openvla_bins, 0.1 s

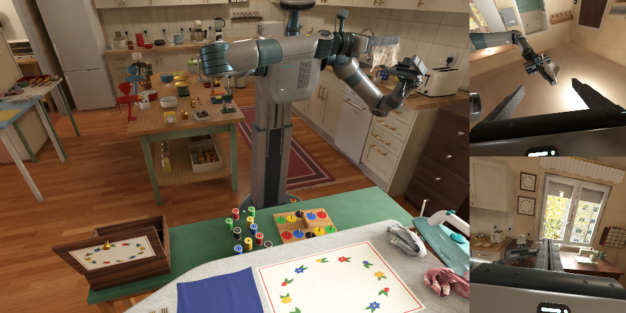R 532 -391 853, 98 -12 13, 17 53 -83, 2. L 588 -368 941, -72 -12 -69, 59 42 -69, 126. Base. Camera 1633, -3 -84 -54

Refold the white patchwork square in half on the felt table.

130 127 129 128 121 124 0 130 127 127 122 124 135 251 128 128 128
